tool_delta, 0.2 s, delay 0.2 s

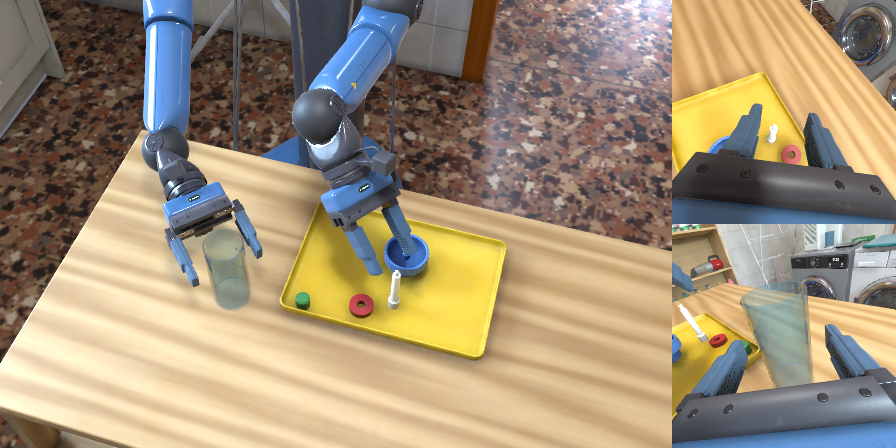R -172 1021 687, 48 17 -86, -87 0 -49, 94. L 74 959 655, 45 64 -62, -81 0 -59, 52. Camera 1097, 0 80 60, 100 0 0

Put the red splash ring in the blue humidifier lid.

R522507420507490498500 L452530518
